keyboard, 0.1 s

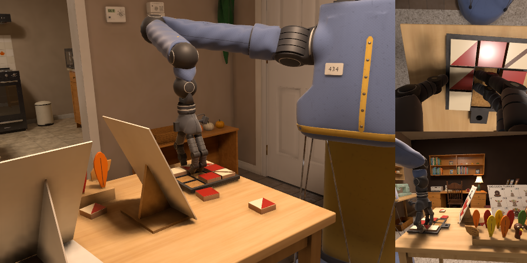R -43 398 1184, 1 100 0, 55 -1 -84, 56, tips 0 -39 176, 15 39 178, -15 39 178. Camera 435, -1 23 97, 100 4 0

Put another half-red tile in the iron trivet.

> r9 z8
